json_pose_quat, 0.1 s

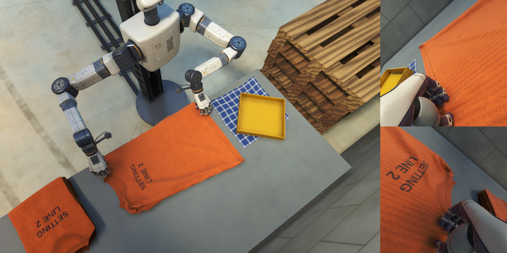R 371 -647 816, 0 0 -100, 93 -35 0, 26, tips 15 26 124, 21 67 125, 4 65 125, -12 66 122, -28 68 109. L 476 -62 816, 1 -1 -100, -97 23 -1, 23, tips 15 -26 124, 21 -64 125, 4 -65 125, -12 -66 122, -28 -69 109. Base. Camera 866 -556 2006, -28 30 -91, 70 71 2
{"right": {"position": [0.371, -0.647, 0.816], "rotation": [0.002, 0.823, 0.568, 0.000], "gripper": 0.026, "thumb": [0.015, 0.026, 0.124], "index": [0.021, 0.067, 0.125], "middle": [0.004, 0.065, 0.125], "ring": [-0.012, 0.066, 0.122], "little": [-0.028, 0.068, 0.109]}, "left": {"position": [0.476, -0.062, 0.816], "rotation": [0.001, -0.620, 0.784, -0.004], "gripper": 0.023, "thumb": [0.015, -0.026, 0.124], "index": [0.021, -0.064, 0.125], "middle": [0.004, -0.065, 0.125], "ring": [-0.012, -0.066, 0.122], "little": [-0.028, -0.069, 0.109]}, "base": [0.000, 0.000, 0.000]}

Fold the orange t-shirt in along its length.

{"right": {"position": [0.371, -0.648, 0.812], "rotation": [0.000, 0.823, 0.568, -0.001], "gripper": 0.018, "thumb": [0.015, 0.029, 0.124], "index": [0.021, 0.063, 0.125], "middle": [0.004, 0.060, 0.125], "ring": [-0.012, 0.059, 0.122], "little": [-0.028, 0.063, 0.109]}, "left": {"position": [0.475, -0.062, 0.812], "rotation": [-0.001, -0.620, 0.785, 0.000], "gripper": 0.015, "thumb": [0.015, -0.030, 0.124], "index": [0.021, -0.059, 0.125], "middle": [0.004, -0.060, 0.125], "ring": [-0.012, -0.060, 0.122], "little": [-0.028, -0.064, 0.109]}}
